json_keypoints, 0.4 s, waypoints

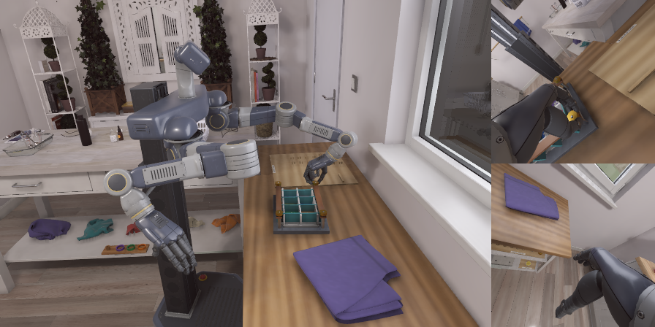R 140 -525 203, 0 0 -100, 96 -27 0, 96, tips 15 -12 123, 21 106 124, 4 106 125, -13 107 122, -28 104 102. L 512 167 90, -4 1 -100, 100 -3 -4, 14, tips 19 -33 123, 23 -59 123, 6 -65 125, -10 -42 56, -22 -42 51. Base. Camera 473 -1164 755, -18 90 -40, 98 17 -5
{"right": {"points": [140.1, -525.0, 322.7, 84.3, -509.5, 202.6, 196.1, -540.4, 202.7], "thumb": [15.0, -12.0, 123.1], "index": [21.1, 105.7, 124.2], "middle": [4.0, 106.3, 125.3], "ring": [-12.5, 106.7, 121.6], "little": [-28.1, 104.4, 102.2]}, "left": {"points": [516.9, 166.5, 210.3, 528.6, 166.8, 89.7, 495.1, 167.8, 91.1], "thumb": [19.0, -33.2, 123.3], "index": [22.8, -58.5, 123.5], "middle": [5.8, -64.9, 124.8], "ring": [-10.3, -42.0, 56.3], "little": [-21.9, -41.5, 51.1]}, "base": [0.0, 0.0, 0.000]}

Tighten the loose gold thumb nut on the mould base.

{"right": {"points": [139.8, -526.0, 322.2, 84.0, -510.3, 202.2, 195.8, -541.2, 202.2]}, "left": {"points": [516.5, 165.3, 210.6, 521.6, 165.9, 90.2, 501.0, 166.6, 91.1], "thumb": [6.9, -53.2, 114.2], "index": [22.4, -55.3, 122.6], "middle": [6.3, -52.0, 118.9], "ring": [-10.1, -42.7, 55.7], "little": [-21.3, -41.0, 51.5]}, "base": [0.1, -0.1, -0.001]}
